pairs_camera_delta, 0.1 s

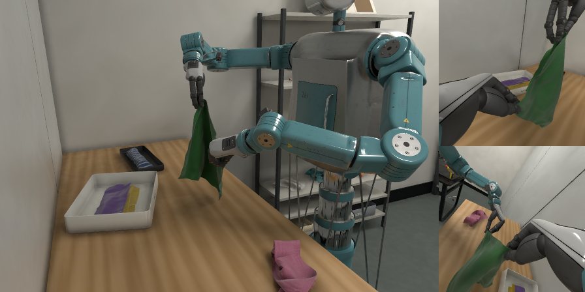R -62 -132 1058, 10 98 18, -7 19 -98, 0, tips 13 42 124, 22 48 125, 4 49 125. L 9 41 961, -2 47 88, 100 2 1, 0, tips 16 -41 125, 22 -51 126, 4 -47 125. Base. Camera 532, -2 -96 -29

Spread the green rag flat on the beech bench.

R: position x=-10 y=+6 z=+2 rotation rx=-1.4 ry=+8.4 rz=+1.5 thumb thumb_x=+5 thumb_y=+27 thumb_z=-12 index index_x=-3 index_y=-17 index_z=-8 middle middle_x=+1 middle_y=-8 middle_z=-5 | L: position x=-6 y=-5 z=-14 rotation rx=-5.0 ry=-2.7 rz=+0.5 thumb thumb_x=+3 thumb_y=-30 thumb_z=-14 index index_x=-4 index_y=+20 index_z=-10 middle middle_x=+1 middle_y=+8 middle_z=-5 | base forward=+0 left=+0 turn_left=+0.0
